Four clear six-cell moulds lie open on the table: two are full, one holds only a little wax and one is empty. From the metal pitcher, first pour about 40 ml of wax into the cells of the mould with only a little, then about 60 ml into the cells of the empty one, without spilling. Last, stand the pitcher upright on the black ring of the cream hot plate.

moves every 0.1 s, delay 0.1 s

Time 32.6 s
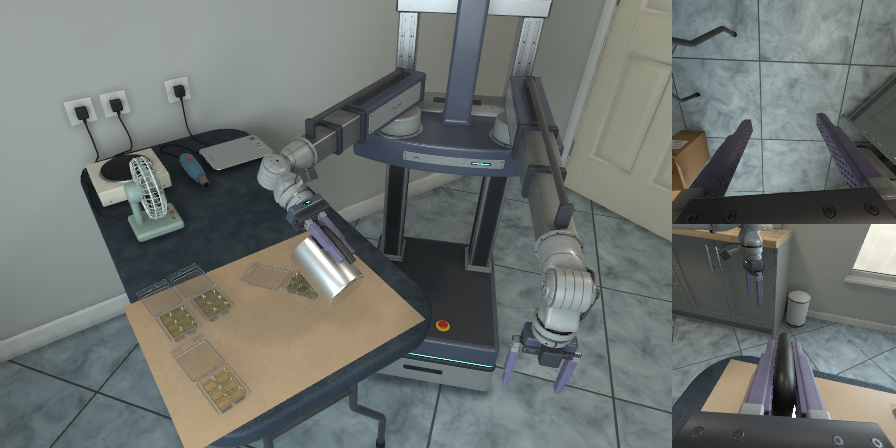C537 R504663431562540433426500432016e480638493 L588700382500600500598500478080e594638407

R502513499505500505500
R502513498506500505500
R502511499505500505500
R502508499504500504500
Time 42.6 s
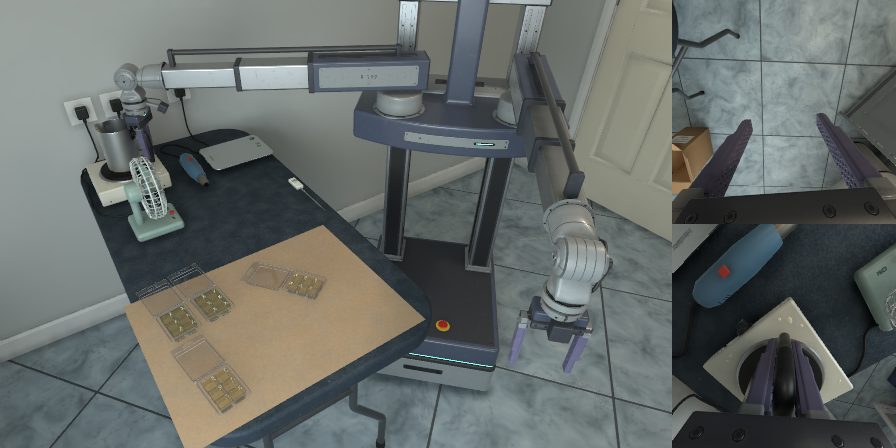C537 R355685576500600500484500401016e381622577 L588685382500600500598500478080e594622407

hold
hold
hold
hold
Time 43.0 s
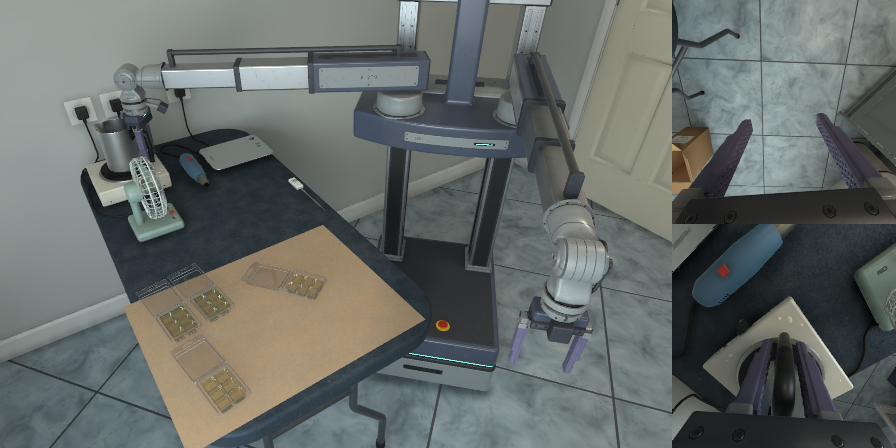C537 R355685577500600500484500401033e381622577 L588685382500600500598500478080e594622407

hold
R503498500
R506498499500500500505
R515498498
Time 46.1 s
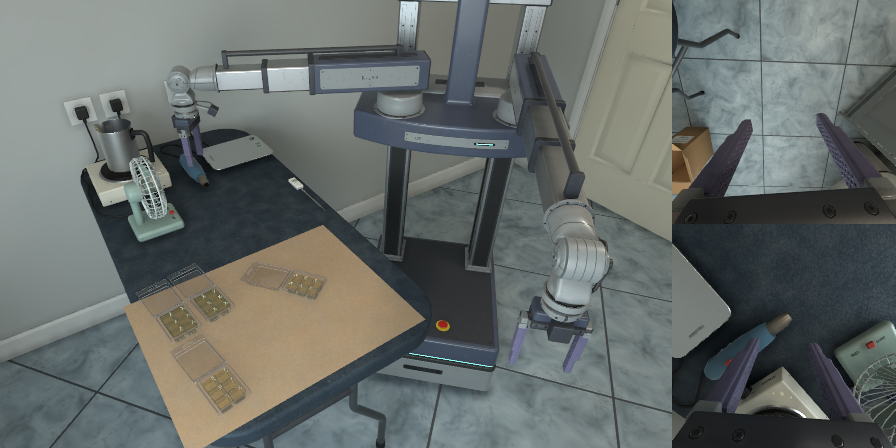C537 R392685570499600500484500401061e418622572 L588685382500600500598500478080e594622407

done
